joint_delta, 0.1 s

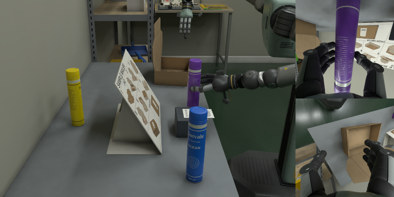R joints 118 53 -111 94 -73 37 45, 551 -242 205, -2 44 -90, -2 90 44, 99, tips 0 -59 145, 23 58 147, 0 58 147, -23 58 147. L joints 99 124 -136 137 9 -4 -31, 440 393 122, 94 -22 -26, 23 97 -1, 47, tips 0 32 145, 23 -32 147, 0 -32 147, -23 -31 147. Torso joints 653. Base. Camera 378 1672 624, 19 -89 -40, -98 -20 -1

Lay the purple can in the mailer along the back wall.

R500500500500500500500501t500500500i500500500m500500500r500500500 L500500500500500500500484t500467487i500519495m500517496r500518495 B500500500
